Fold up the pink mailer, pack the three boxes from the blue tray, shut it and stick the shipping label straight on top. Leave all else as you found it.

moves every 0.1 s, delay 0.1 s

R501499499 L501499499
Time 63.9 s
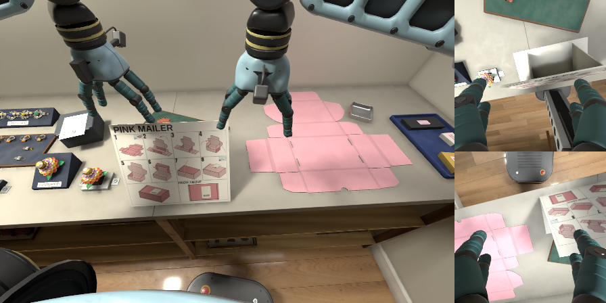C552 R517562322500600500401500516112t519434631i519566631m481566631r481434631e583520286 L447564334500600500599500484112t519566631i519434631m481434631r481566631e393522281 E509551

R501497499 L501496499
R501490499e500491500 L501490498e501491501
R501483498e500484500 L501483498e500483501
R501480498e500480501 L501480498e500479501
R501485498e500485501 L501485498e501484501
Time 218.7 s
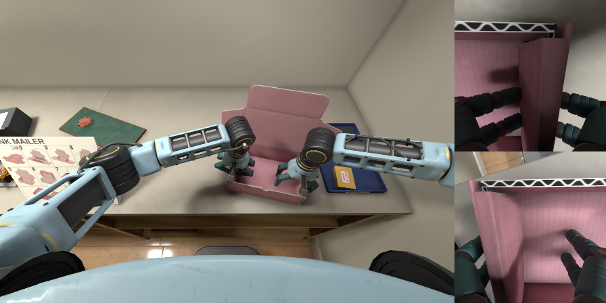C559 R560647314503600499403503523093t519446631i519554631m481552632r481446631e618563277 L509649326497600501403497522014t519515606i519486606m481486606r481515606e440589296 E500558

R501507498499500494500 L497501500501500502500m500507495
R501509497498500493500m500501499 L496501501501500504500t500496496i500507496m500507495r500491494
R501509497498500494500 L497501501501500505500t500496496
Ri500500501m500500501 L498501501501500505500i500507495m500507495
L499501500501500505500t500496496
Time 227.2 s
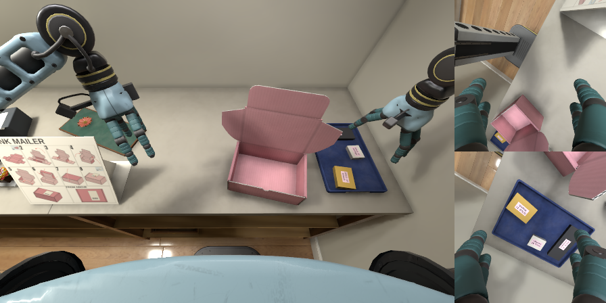C559 R607603328502600500447501585112t519434631i519566631m481566631r481434631e629550254 L450588315518594470453534581112t519566631i519434631m481434631r481566631e388557279 E500558

R500512499e500512501 L499513499e501513501
R499521499e500519501 L500522499e500520501
R499528499e500524501 L500528499e500526500
R499530499e500526501 L500530499e500527500
R500528499e500527501 L499528499e500527500
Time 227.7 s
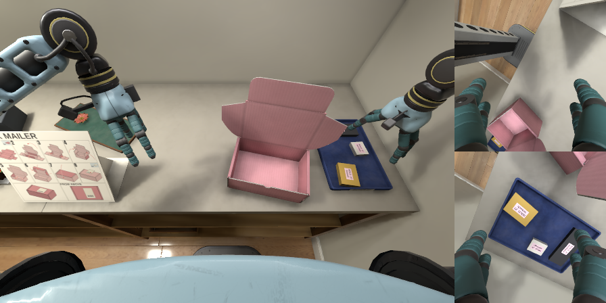C559 R607604328502600500447501585112t519434631i519566631m481566631r481434631e629549254 L450590315518594470453534581112t519566631i519434631m481434631r481566631e388557279 E500558

R500524499e500527501 L499525498e501526501
R500518499e500525501 L499518498e501525502
R499510499e500516501 L500510499
hold
hold
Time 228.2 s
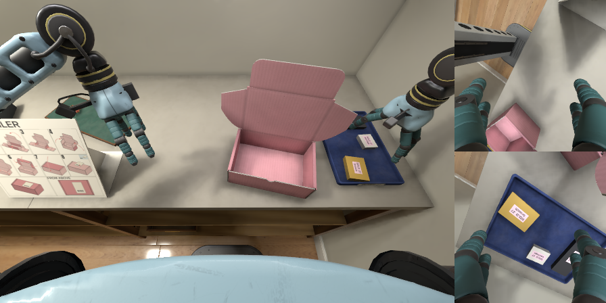C559 R607602328502600500447501585112t519434631i519566631m481566631r481434631e629549254 L450588315518594470453534581112t519566631i519434631m481434631r481566631e388557279 E500558

hold
hold
hold
R502502518500508501500t500512500i500488500m500488500r500512500
R505505537500516501500
R507507551500521501500t500510499i500490499m500489499r500511499 L499500499
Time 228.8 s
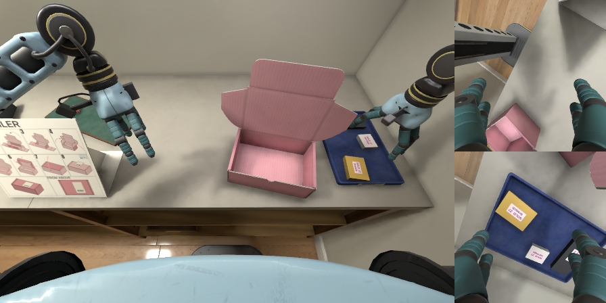C558 R608603334501600499455501589098t519444632i519558632m481557632r481443632e628549260 L450588315518594471453534581112t519566631i519434631m481434631r481566631e388557280 E500558

R507508555501522500500t500509499i500491499m500490499r500510499
R507508555501523500500t500511500i500490500m500489500r500511500
R506507553502523500500t500512500i500489500m500488500r500512500
R506507552502522500500t500505500i500488500m500489500r500511500
R506510548502520499500t500504500i500496500m500495500r500505500
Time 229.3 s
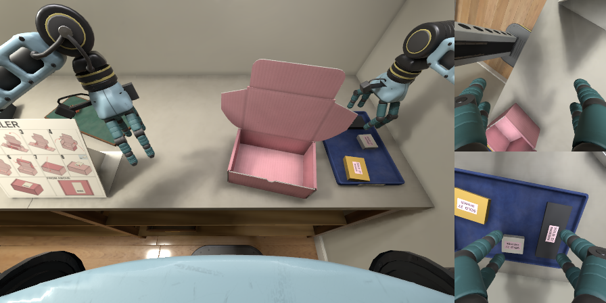C559 R611607358499600499488501599069t519458631i519543631m481542631r481458631e617551282 L450588315517594471453534581112t519566631i519434631m481434631r481566631e388557279 E500558

R504518532501513499500t500504500i500496500m500496500r500504500
R501524515t500503500i500497500m500496500r500504500
R501519503t500508499i500486499m500486499r500514499
R501509499t500503500i500496500m500496500r500504500
Rt500499500i500501500m500503500r500497500
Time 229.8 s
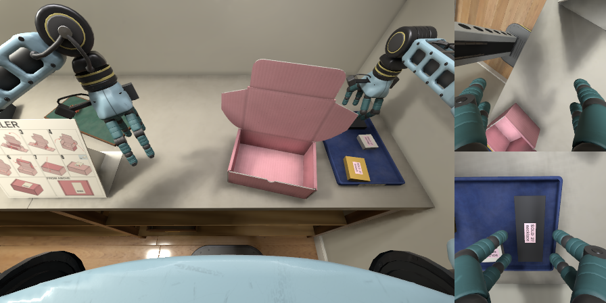C559 R613615366500600499499501600053t519465631i519534631m481532631r481468631e609554290 L450588315518594471453534581112t519566631i519434631m481434631r481566631e388557279 E500558

hold
hold
Rm500502500
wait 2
R500498498
hold
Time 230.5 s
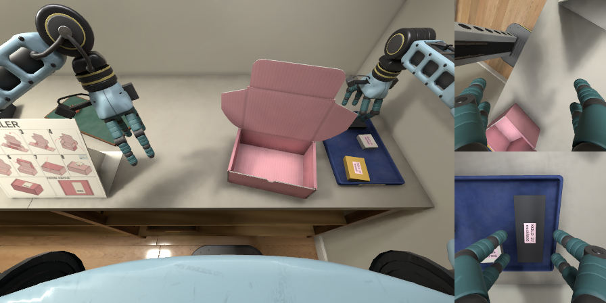C559 R613615367500600500499500600060t519462631i519538631m481538631r481462631e609554290 L450588315518594470453534581112t519566631i519434631m481434631r481566631e388557279 E500558

hold
hold
R500512499
R500523499501501500500
R500529500
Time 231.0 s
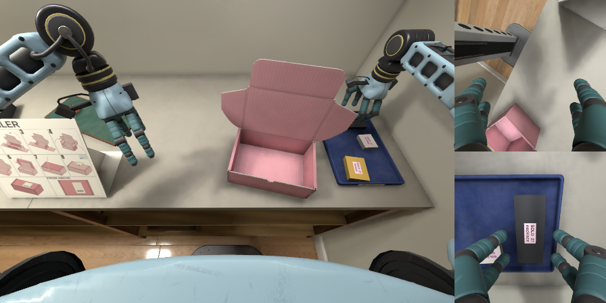C559 R613618367500600500500500600060t519462631i519538631m481538631r481462631e609556290 L450588315518594470453534581112t519566631i519434631m481434631r481566631e388557279 E500558

R500528500
R500525499
R500521498e494506505
R499513498
R499505499
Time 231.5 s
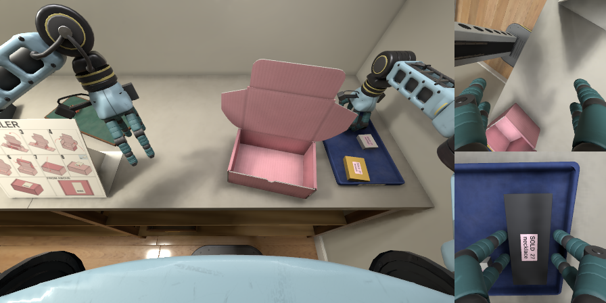C559 R613629367500600500500500600060t519462631i519538631m481538631r481462631e607559291 L450588315518594470453534581112t519566631i519434631m481434631r481566631e388557279 E500558

hold
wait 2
Rt500505500i500495500m500495500r500505500
hold
Rt500505500i500495500m500495500r500505500
Rt500501500i500495500m500495500r500505500
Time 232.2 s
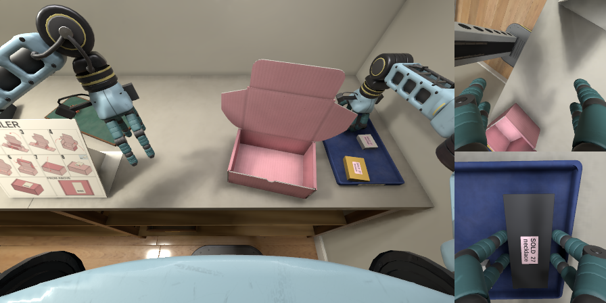C559 R613630367500600500500500600053t519465631i519535631m481535631r481465631e607560291 L450588315518594470453534581112t519566631i519434631m481434631r481566631e388557279 E500558

Rt500501500i500498500m500498500r500502500
Rt500505499i500493499m500494499r500507499
Rt500509499i500488498m500489498r500512498
Rt500510498i500486497m500486497r500515497
Rr500514498
Rm500487498r500513498
R500492499t500508499
R500478499
R500461498
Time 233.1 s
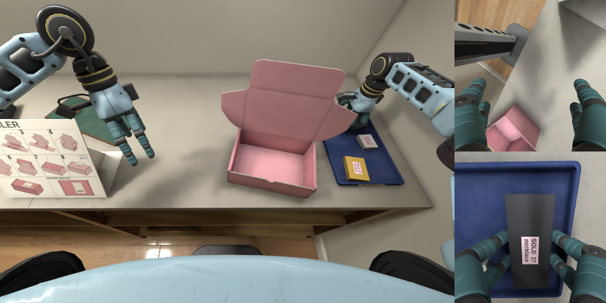C559 R613627367500600500500500600050t519467631i519533631m481533631r481467631e607558291 L450588315518594470453534581112t519566631i519434631m481434631r481566631e388557279 E500558

R499446498
R499446490
R498457475500501500500
R497472457
R497484443499502500500
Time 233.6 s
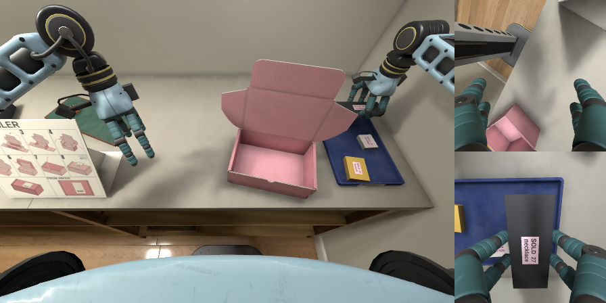C559 R612606357500600501501499600050t519467631i519533631m481533631r481467631e617551282 L450588315518594470453535581112t519566631i519434631m481434631r481566631e388557279 E500558

R496492435499502500500e534495445
R495495432499503501500e528495443
R494496432499503501500
R494496433
R492496436498502501500
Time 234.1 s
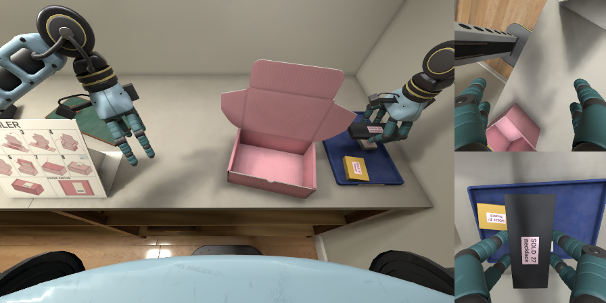C559 R610604328501600502505498600049t519467631i519533631m481533631r481467631e629550255 L450589315518594470453535581112t519566631i519434631m481434631r481566631e388557279 E500558

R486495440499503501500
R473496451499504501500
R456496465499504501500
R442497477498504501500
R436497483498504501500
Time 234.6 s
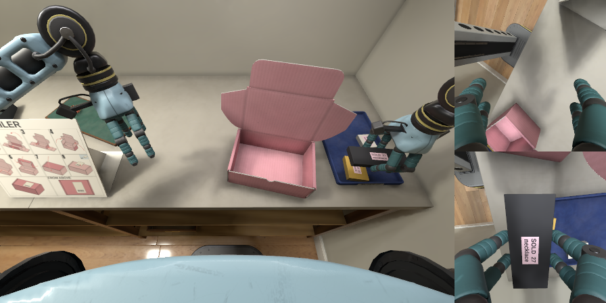C558 R596603311501600502510498599049t519467631i519533631m481533631r481467631e631549243 L450588315518594470453534581112t519566631i519434631m481434631r481566631e388557280 E500558

R435498491499504501500
R435498500500504501500
R434499507500504501500e488501560
R433500511499504501500e481499565 Le500500500
R434500512500504501500
